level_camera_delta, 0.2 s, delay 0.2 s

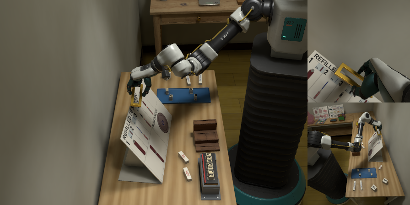R -117 908 1120, -23 97 -3, -97 -23 3, 25, tips 15 19 124, 15 73 125, 6 45 65, -10 42 57, -22 41 52. Base. Camera 1237, -3 65 76, 100 5 0

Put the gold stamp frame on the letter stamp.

R500500500500500500485t500508499i501493499m500500500r500500500l501500500 B502499549
